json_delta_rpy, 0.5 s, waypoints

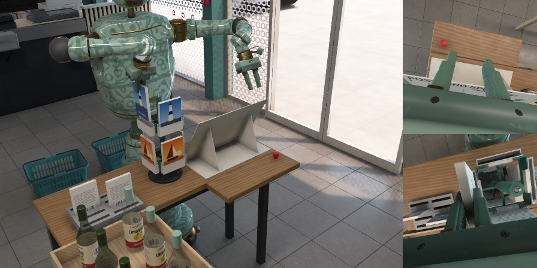R 349 -156 1198, -37 1 -93, -1 100 2, 12. L 518 320 1140, 47 0 -88, 0 -100 0, 40. Base. Camera 1745 -848 1772, -73 51 -46, 59 81 -3

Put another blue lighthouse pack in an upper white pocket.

{"right": {"position": {"x": 0.9, "y": 5.0, "z": -22.1}, "rotation": {"roll": 0.6, "pitch": 0.7, "yaw": 0.5}, "grip": 0.07}, "left": {"position": {"x": 0.0, "y": 0.1, "z": -0.1}}, "base": {"forward": -0.1, "left": 0.0, "turn_left": 0.0}}
